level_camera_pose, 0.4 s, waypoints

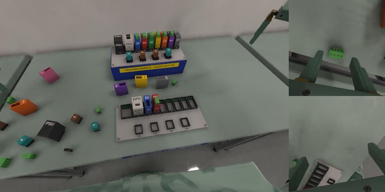R 421 218 350, 0 100 0, 79 0 -61, 110. L -617 418 292, 0 100 -1, 24 -1 -97, 50. Base. Head -7 55. Camera 469, 0 82 57, 100 0 0
R605554338500600500579500439110 L346604323500600499524499403050 B500500500 E500500

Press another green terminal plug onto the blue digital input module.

L346605323500600499525499403050
